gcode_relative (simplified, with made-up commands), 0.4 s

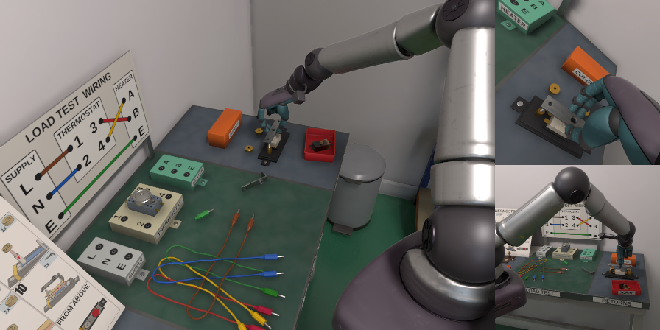R 642 -103 65, 1 0 -100, 81 59 1, 17, tips 15 29 124, 24 61 125, 6 60 126, -10 42 56, -22 41 51. Camera -27 422 696, 62 -40 -67, -57 -82 -4

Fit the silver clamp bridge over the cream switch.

G91 G1 X-0.3 Y0.1 Z-1.5 A0.0 B0.0 C0.3 S1.7
